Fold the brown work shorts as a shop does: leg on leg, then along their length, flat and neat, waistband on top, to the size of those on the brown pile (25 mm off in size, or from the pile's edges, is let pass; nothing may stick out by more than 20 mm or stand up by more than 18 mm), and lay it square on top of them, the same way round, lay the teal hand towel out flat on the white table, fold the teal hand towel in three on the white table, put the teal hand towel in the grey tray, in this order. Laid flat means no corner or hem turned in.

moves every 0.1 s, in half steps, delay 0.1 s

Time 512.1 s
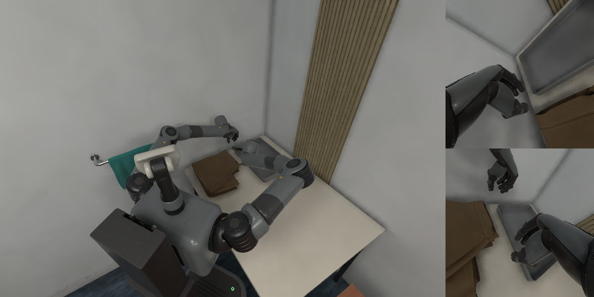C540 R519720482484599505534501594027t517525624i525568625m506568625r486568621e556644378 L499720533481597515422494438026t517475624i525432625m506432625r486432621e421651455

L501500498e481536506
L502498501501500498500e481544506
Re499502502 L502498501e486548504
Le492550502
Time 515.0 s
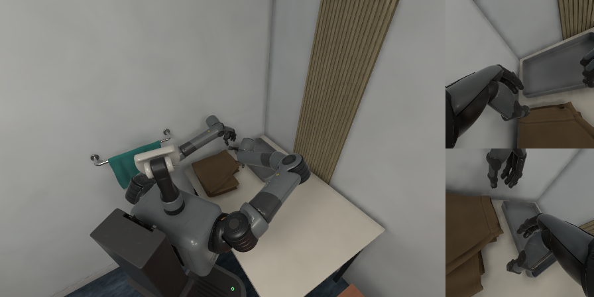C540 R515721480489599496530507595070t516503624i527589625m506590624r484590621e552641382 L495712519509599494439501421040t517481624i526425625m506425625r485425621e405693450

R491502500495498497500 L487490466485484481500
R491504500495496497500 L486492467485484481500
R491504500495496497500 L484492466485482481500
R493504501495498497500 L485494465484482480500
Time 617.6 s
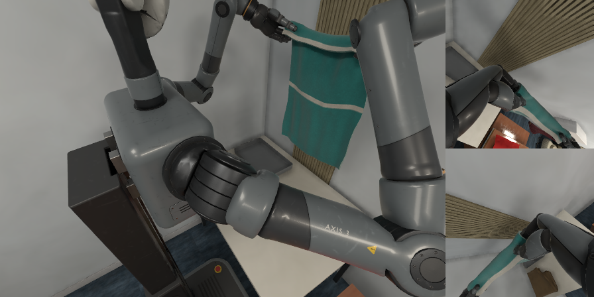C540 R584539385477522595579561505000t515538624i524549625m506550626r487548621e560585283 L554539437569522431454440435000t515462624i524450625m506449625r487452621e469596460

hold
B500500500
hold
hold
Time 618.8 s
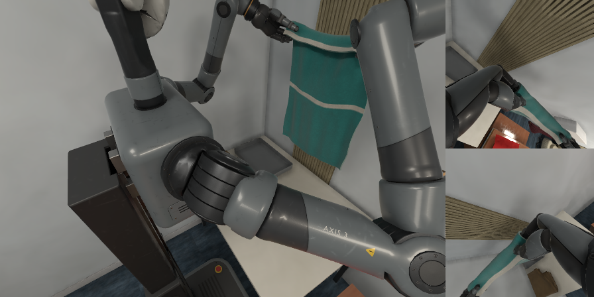C540 R584539384477522595579561505000t515538624i524549625m506550626r487548621e560585282 L554539437569522431455440434000t515462624i524450625m506449625r487452621e469596460

hold
hold
hold
hold
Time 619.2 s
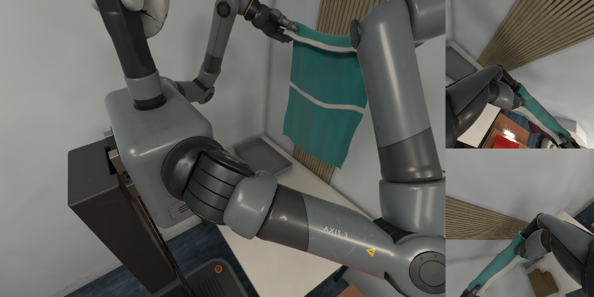C540 R584539384477522595579561505000t515538624i524549625m506550626r487548621e560585282 L554539437569522431455440434000t515462624i524450625m506449625r487452621e469596460

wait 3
R500506500e500506500 L500506500e500506500
R500516500e500518500 L500518500e500518500
R500530500e500530500 L500530500e500530500
R500540500e498540499 L500540500e498540499
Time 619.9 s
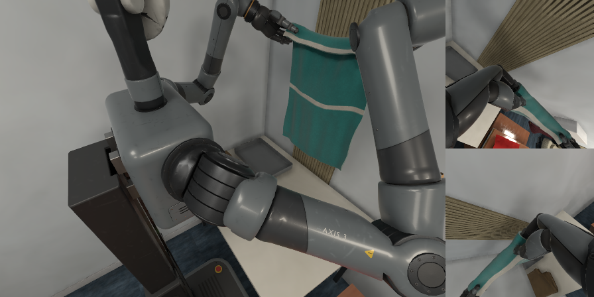C540 R584542384478522595579561505000t515538624i524549625m506550626r487548621e560589282 L554542437569522431455440434000t515462624i524450625m506449625r487452621e469600460

R500548500e497546496 L500548500e496546498
R500548500e497546496 L500548500e496546498
R498542499e498542499 L498542499e498542499
R498536499e500536500 L498536499e500536500
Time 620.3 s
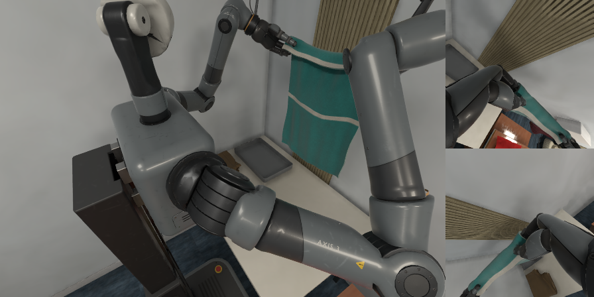C540 R584552384477522595579561505000t515538624i524549625m506550626r487548621e559599282 L554552437569522431455440434000t515462624i524450625m506449625r487452621e469610460

R498536499e500538500 L498536499e500536500
R500536500e500536500 L500536500e502536501
R500538500e500538500 L500538500e502538501
R500538500e502540501 L499538502e502540501
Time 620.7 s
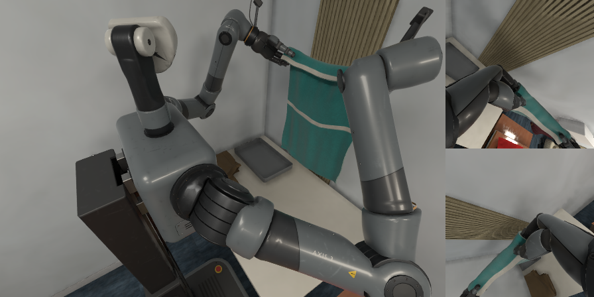C540 R584560384478522595579561505000t515538624i524549625m506550626r487548621e559607282 L554560437569522431455440434000t515462624i524450625m506449625r487452621e469618460

R500540500e502542501 L499540502e500542500
R500542500e500542500 L500542500e500542500
R498542499e500542500 L498542499e500542500
R498540499e500542500 L498540499e500542500
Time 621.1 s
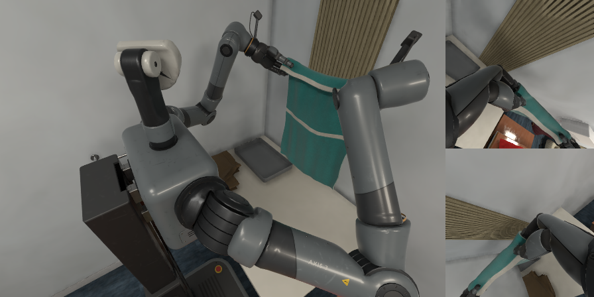C540 R584569384477522595579561505000t515538624i524549625m506550626r487548621e559616282 L554569437569522431455440434000t515462624i524450625m506449625r487452621e469627460

R500536500e502538501 L498536499e502536501
R500526500e504530505 L500526500e506528501
R500512500 L500512500e506514501
hold
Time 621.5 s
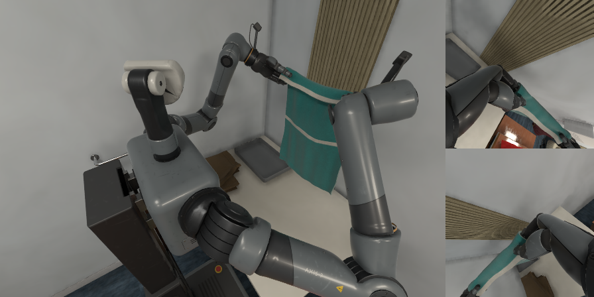C540 R584576384478522595579561505000t515538624i524549625m506550626r487548621e560622283 L554576437569522431455440434000t515462624i524450625m506449625r487452621e470633460

hold
R496502498
hold
hold
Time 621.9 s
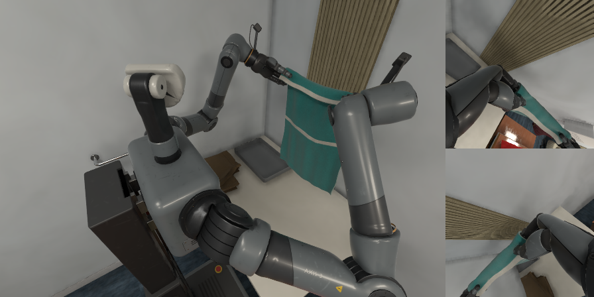C540 R584576384477522595579561505000t515538624i524549625m506550626r487548621e560623283 L554576437569522431455440434000t515462624i524450625m506449625r487452621e470633460

hold
R510508503 L510508503
R518514505498502499500 L519516508502498501500
R525520509498504499500 L525520509
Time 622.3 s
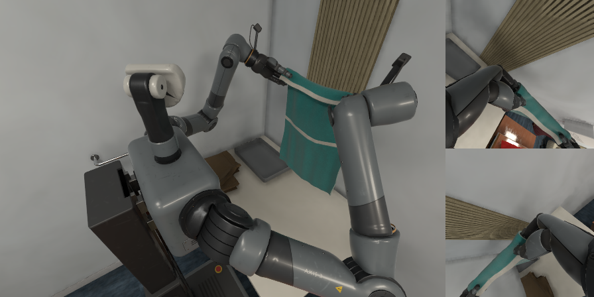C540 R585577385478522595579561505000t515538624i524549625m506550626r487548621e560623283 L555577438569523432455440434000t515462624i524450625m506449625r487452621e470634460

R529522509498504499500 L528522511502496501500
R531526510496504500500 L532526513503496504500
R531530510496504500500 L534528514
R533532511496506498500 L534530512502498501500
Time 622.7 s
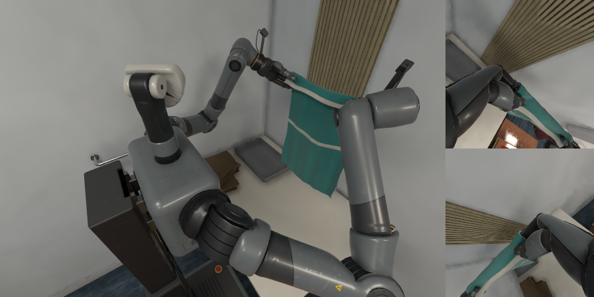C540 R591582387480525595580560501000t515538624i524549625m506550626r487548621e560624283 L562583440570525434458440432000t515462624i524450625m506449625r487452621e470634459

R536534513496506498500 L538534514504496502500
R538536514496506500500 L538536514504494502500
R538538514496506500500 L539538517504494502500
R540540515496506498500 L541542517503496504500
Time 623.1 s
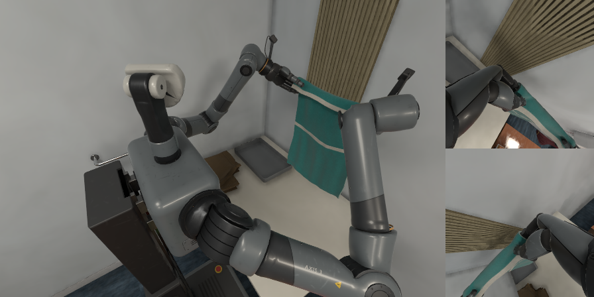C540 R600590390484527595580560496000t515538624i524549625m506550626r487548621e560625285 L570590443572528436461441430000t515462624i524450625m506449625r487452621e470636458

R540542515495506497500 L541542517503496504500
R539544517495506497500 L541542517504494502500
R539546517496506500500 L538544518504494502500
R537546516496506500500 L538548518503496504500
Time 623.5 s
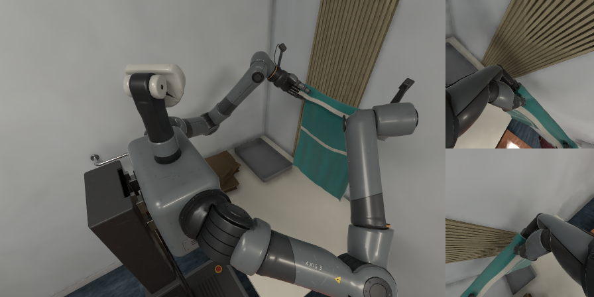C540 R609600394488531594581559491000t515538624i524549625m506550626r487548621e560627288 L579600447573531439464442427000t515462624i524450625m506449625r487452621e472637456

R536546517495506497500 L538548518503496504500
R536548517496506498500 L538548518503494504500
R536550517496506500500 L535548519503494504500
R534550516496506500500 L533550518504494502500
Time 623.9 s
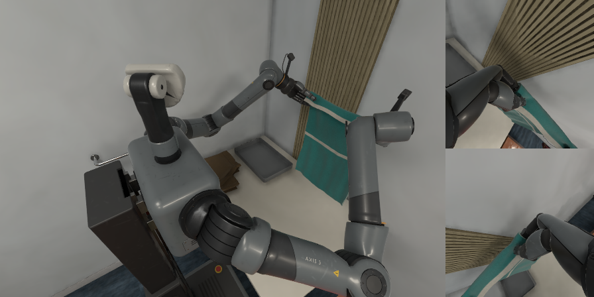C540 R617611398492534594580558486000t515538624i524549625m506550626r487548621e560630291 L588611451574534442469442425000t515462624i524450625m506449625r487452621e474638455

R533548515496506500500 L533550518504496502500
R532550517496504500500 L532550517503496504500
R530550516496504500500e501504514 L532548517503494504500
R529550514496504500500 L530548516503494504500e507500495
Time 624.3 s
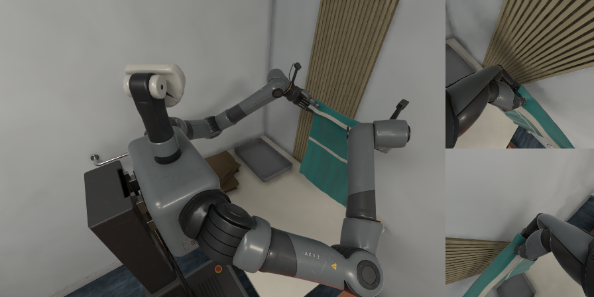C540 R625622402495537593580558481000t515538624i524549625m506550626r487548621e560631296 L595622455575538445472443423000t515462624i524450625m506449625r487452621e476640452

R529548514496506498500 L528548515503496504500
R526546514496506498500 L525546516503496504500
R523544512496504500500 L522544514
R521540511496504500500 L520542513502496501500
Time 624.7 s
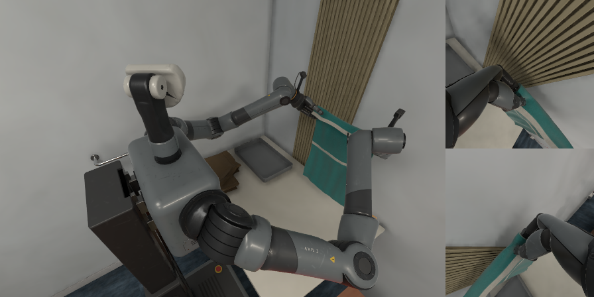C540 R631632405498540592579557477000t515538624i524549625m506550626r487548621e560633300 L602632459575541448476443421000t515462624i524450625m506449625r487452621e478640451

R519540511 L520540513504496502500
R518538510498504499500 L517536511503496504500
R516534509498504499500 L515532510
R514530508 L513528509502498501500
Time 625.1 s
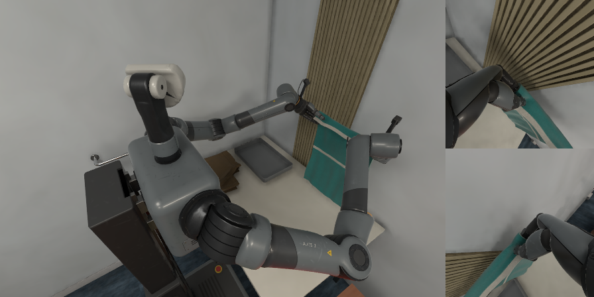C540 R635641408500542591579556474000t515538624i524549625m506550626r487548621e559635304 L606641461575543450479444420000t515462624i524450625m506449625r487452621e480640448

R512524507497502501500 L510524507502496501500
R505514503 L504514505
hold
hold
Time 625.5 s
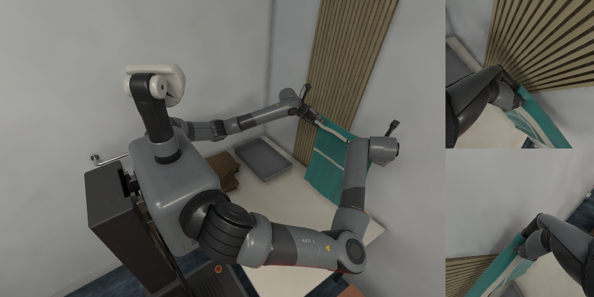C540 R637646409500543590578556473000t515538624i524549625m506550626r487548621e559635306 L608646463576544452481444419000t515462624i524450625m506449625r487452621e481640447

hold
hold
L499500502
hold
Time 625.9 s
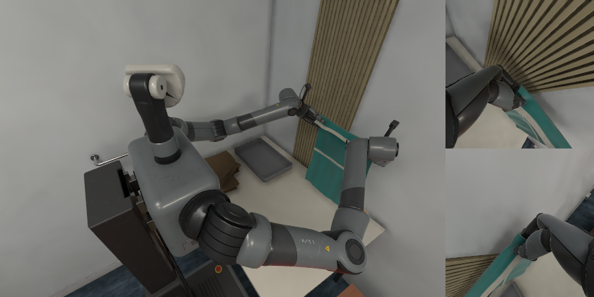C540 R637646409500543590578556473000t515538624i524549625m506550626r487548621e559635306 L608646462576544452481444419000t515462624i524450625m506449625r487452621e481640447

hold
hold
hold
hold
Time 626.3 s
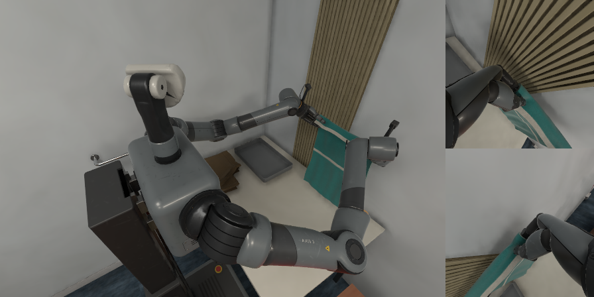C540 R637646409500543590578556473000t515538624i524549625m506550626r487548621e559635306 L608646463576544452481444419000t515462624i524450625m506449625r487452621e481640447

hold
hold
hold
hold
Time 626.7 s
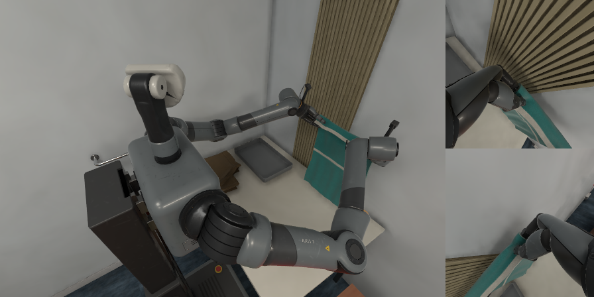C540 R637646409500543590578556473000t515538624i524549625m506550626r487548621e559635306 L608646463576544452481444419000t515462624i524450625m506449625r487452621e481640447

hold
hold
hold
hold
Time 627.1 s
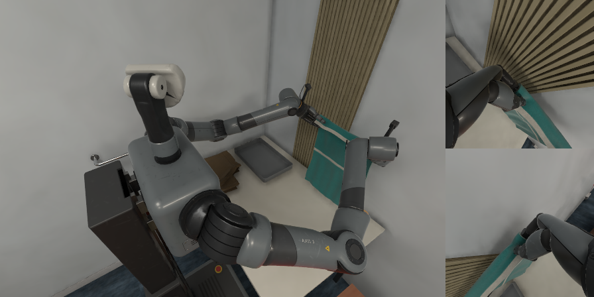C540 R637646409500543590578556473000t515538624i524549625m506550626r487548621e559635306 L608646463576544452481444419000t515462624i524450625m506449625r487452621e481640447

hold
hold
hold
hold
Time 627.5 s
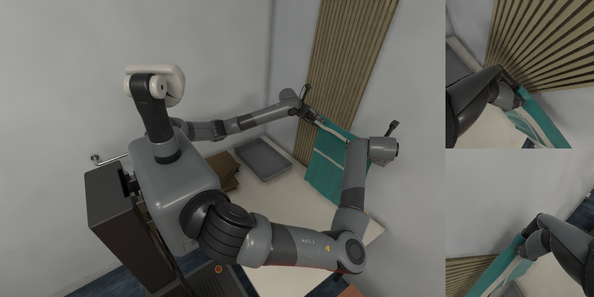C540 R637646409500543590578556473000t515538624i524549625m506550626r487548621e559635306 L608646463576544452481444419000t515462624i524450625m506449625r487452621e481640447

hold
R494506494 L490506497499500502500
R485514490499500502500 L484514491
R480520487498500504500 L479520489498500504500
R477522488 L477522488
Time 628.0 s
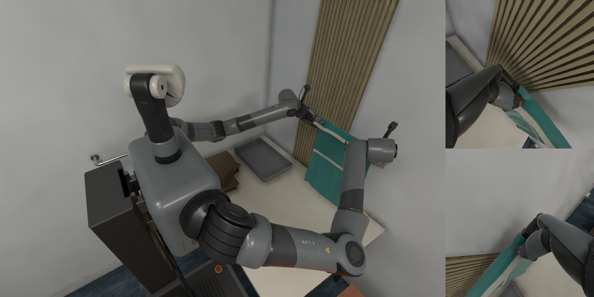C540 R635648408500544590578557472000t515538624i524549625m506550626r487548621e558637304 L606648461576544452481444420000t515462624i524450625m506449625r487452621e479643447

R475524487496500503500 L474522488498502504500
R472526485497500505500e493510476 L471526486497500505500e473516508
R470526484497500505500 L469526486497500505500
R468526483498500504500 L468526483
